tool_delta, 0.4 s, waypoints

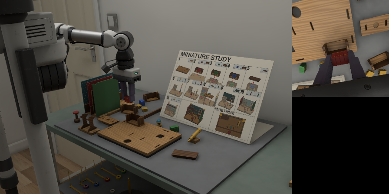R -96 404 1169, 0 100 0, -71 0 70, 31. Base. Camera 543, -2 33 94, 100 7 0

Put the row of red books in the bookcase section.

R491485573500500500469
